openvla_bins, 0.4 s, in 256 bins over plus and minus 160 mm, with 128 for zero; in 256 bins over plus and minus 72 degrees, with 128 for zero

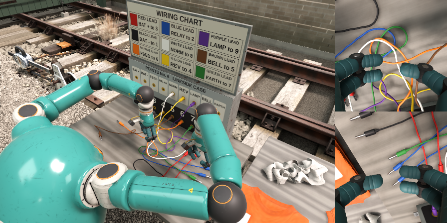R 121 192 898, -1 79 61, -53 -53 66, 21, tips 0 -19 130, 12 18 131, -12 19 130. L -95 116 1081, -2 79 62, -50 -54 68, 22, tips 0 20 130, 12 -19 131, -12 -19 130. Base. Camera 1705, 1 -79 -62

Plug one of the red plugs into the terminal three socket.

129 128 128 128 128 128 41 128 128 128 128 128 128 128 128 128 128 128 128 128 128 128 43 128 128 128 128 128 128 128 128 128 128 112 128
